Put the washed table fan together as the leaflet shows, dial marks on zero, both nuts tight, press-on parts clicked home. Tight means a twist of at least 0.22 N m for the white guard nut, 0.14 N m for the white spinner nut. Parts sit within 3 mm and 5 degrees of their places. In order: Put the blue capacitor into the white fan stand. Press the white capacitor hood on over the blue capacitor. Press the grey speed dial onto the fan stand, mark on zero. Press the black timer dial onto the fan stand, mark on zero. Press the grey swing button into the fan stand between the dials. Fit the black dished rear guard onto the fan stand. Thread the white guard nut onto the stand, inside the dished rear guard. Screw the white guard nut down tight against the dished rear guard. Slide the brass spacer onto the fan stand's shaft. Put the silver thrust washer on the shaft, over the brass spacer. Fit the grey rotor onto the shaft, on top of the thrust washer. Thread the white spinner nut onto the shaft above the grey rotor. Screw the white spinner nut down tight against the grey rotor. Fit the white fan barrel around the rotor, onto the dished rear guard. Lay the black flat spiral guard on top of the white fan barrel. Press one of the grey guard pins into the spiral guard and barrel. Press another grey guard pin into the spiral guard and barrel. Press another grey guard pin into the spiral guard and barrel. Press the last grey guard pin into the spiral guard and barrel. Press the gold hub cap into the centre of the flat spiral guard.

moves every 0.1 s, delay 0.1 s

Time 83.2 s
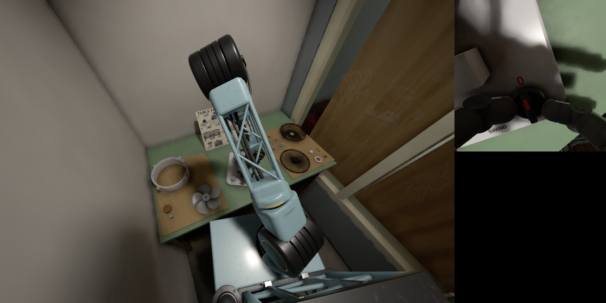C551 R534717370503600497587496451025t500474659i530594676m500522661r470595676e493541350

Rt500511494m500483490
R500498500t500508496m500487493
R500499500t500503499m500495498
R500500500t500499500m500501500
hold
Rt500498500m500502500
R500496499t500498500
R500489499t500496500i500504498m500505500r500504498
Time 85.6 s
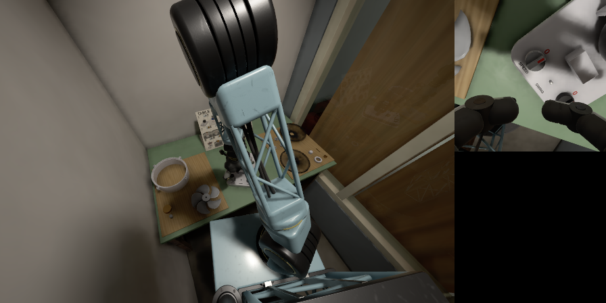C551 R509693366504600503564495577023t500476658i530617664m500522660r470625657e497518317

R487500493500454501500
R487500494500453501500
R486500493500453500500i500505496
R486500494500454500500i500505496
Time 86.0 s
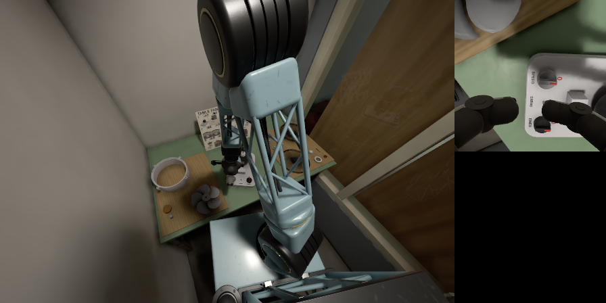C551 R503693363501600505501495600023t500476658i530620661m500522660r470625657e505515319

R486500493500454501500i500504496
R487500494500454501500
R488500494499453501500i500503498
R487501493499453500500i500504496
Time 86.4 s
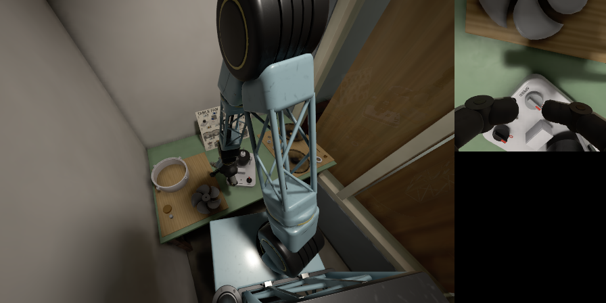C551 R497693360497600505439494579023t500476658i530621660m500522660r470625657e512514321

R487501493500454501500i500503497e512501508
R486501493500454501500e511502509
R486500494499454501500e513502510
R487500495499454500500e513503512
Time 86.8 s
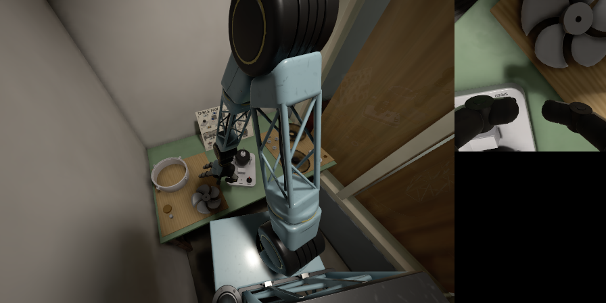C551 R492693358495600502403494523023t500476658i530625657m500522660r470625657e516515324

R487500495500454501500e512503512
R486500493500453501500
R486501493499453501500
R485501494499454500500
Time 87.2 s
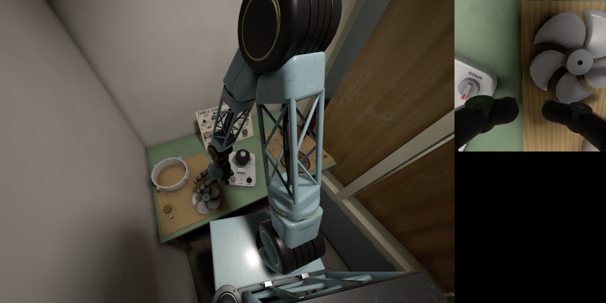C551 R486693355494600498410494457023t500476658i530625657m500522660r470625657e520516329

R484501493499454500500
R482500491500454500500
R479501489500454501500
R474501487499453501500
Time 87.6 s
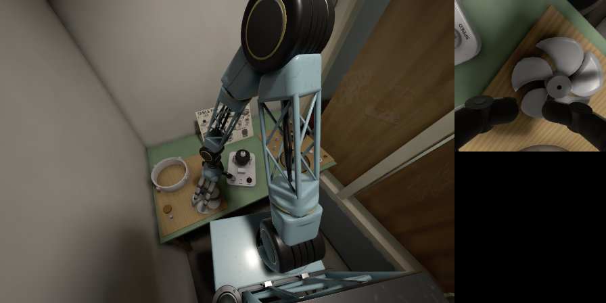C551 R479694352498600494456494410023t500476658i530625657m500522660r470625657e522518334

R466501481499456500500
R456501474500462500500
R447501469500473500500
R443502465500487500500
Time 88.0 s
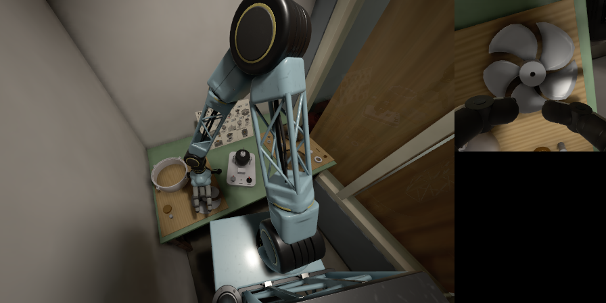C551 R464694343501600493515493401022t500476658i530625657m500522660r470625657e518522338

R442501465e457509490
R442501463e457509488
R443502464e458511489
R443504465e458514490
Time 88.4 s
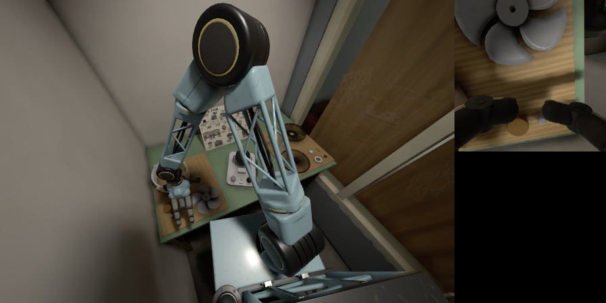C551 R440695329502600494521493402022t500476658i530625657m500522660r470625657e501526336

R449513468e457519492
R460528475e455526496
R475537485e459527499
R489534494e470522501
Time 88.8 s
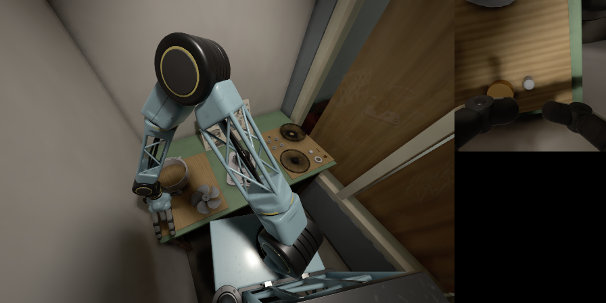C551 R421702317503600493520493402022t500476658i530625657m500522660r470625657e482534333

R499523498e483513501
R502510500e493505500
Re499501500
hold
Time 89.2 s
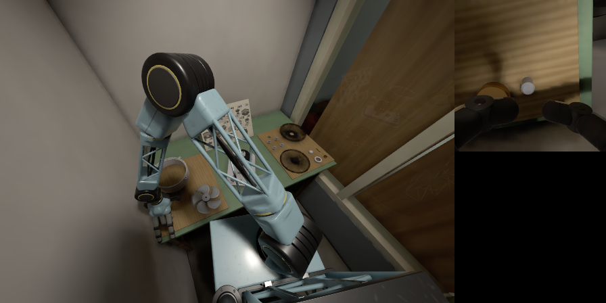C551 R419711316502600493520493402022t500476658i530625657m500522660r470625657e473541333

hold
hold
R500510500
R500520500
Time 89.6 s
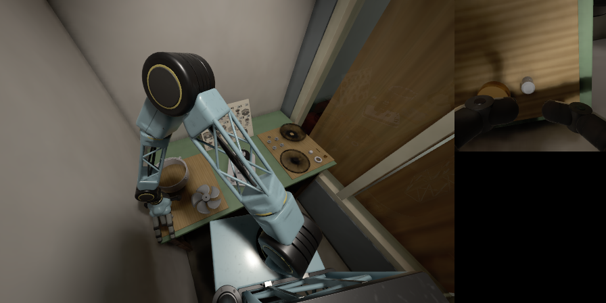C551 R419711316502600493520493402022t500476658i530625657m500522660r470625657e474541333

R500523500
R500519500
R501514500
R501512500
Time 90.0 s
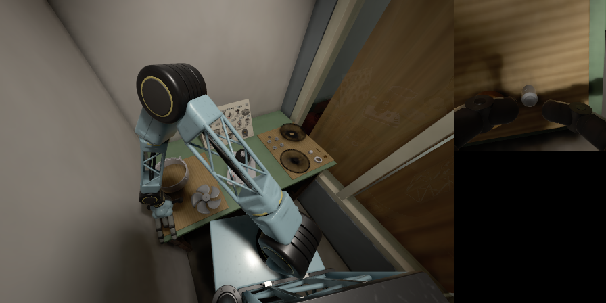C551 R419719316502600493520493402022t500476658i530625657m500522660r470625657e468546334

R500507500
hold
hold
Rt500502500m500498500
Rt500505500m500495500
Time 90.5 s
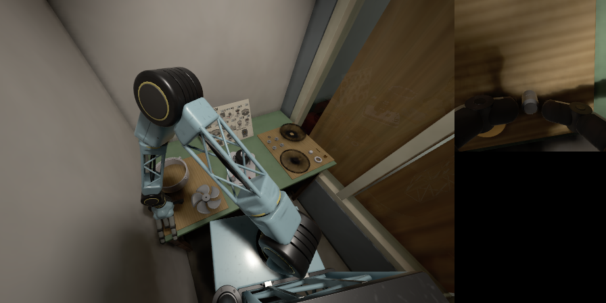C551 R419722316502600493520493402022t500476658i530625657m500522660r470625657e466548333

Rm500495500
Rt500504500m500495500
Rt500503500m500495500
Rt500503500m500495500
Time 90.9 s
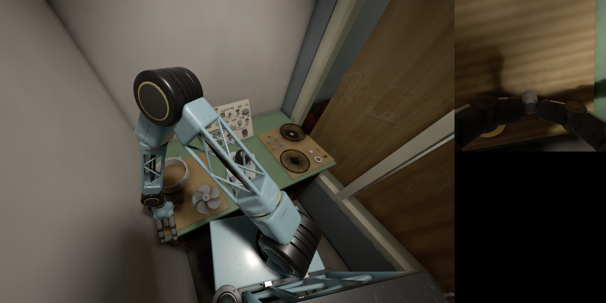C551 R419722316502600493520493402013t500481658i530625657m500517660r470625657e466548333

Rt500499500m500498500
Rt500501498i500498502m500496497r500498502
Rt500502497i500493506m500494496r500496504
Rt500504498m500494497r500494505
Ri500492506r500492506
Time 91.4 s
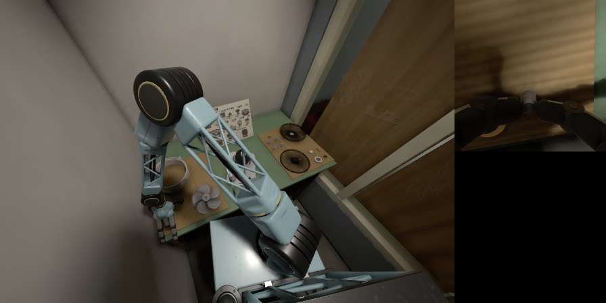C551 R419722316502600493520493402011t500480658i530623658m500515660r470623658e466548333

Rt500505498i500492506m500493497r500492506
Ri500492506m500492496r500492506
R500499500499500500500t500506497i500492505m500491495r500493505
R500496500i500492505m500490495r500492505
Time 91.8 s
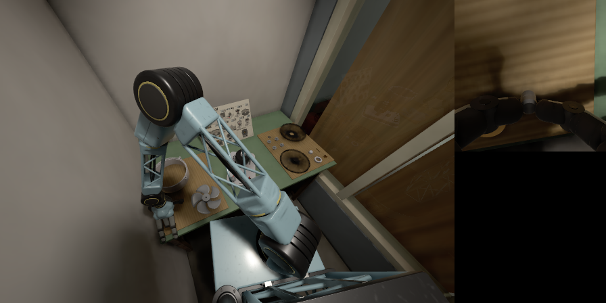C551 R419722316502600493520493402011t500481658i530613666m500515660r470614665e466548333

R501492501i500493504r500492505
R503482501500501500500t500507496i500493504m500489494r500492505
R508474504500503500500i500493504m500488494r500492504
R525474514501508500500t500508496i500493504r500492504
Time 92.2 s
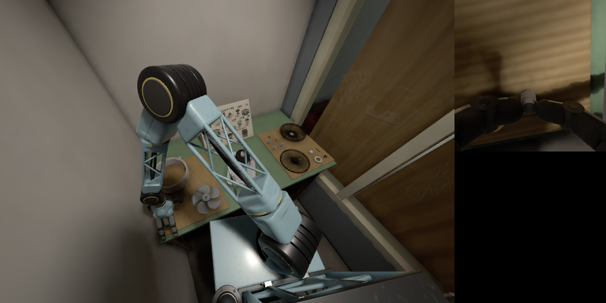C551 R420718316502600493520493402011t500481658i530605671m500515660r470605671e469546334

R543480523500514500500i500494503r500493503
R554487529500518500500e536475502
R557490531500519500500i500496501r500497502
R557491531501519499500
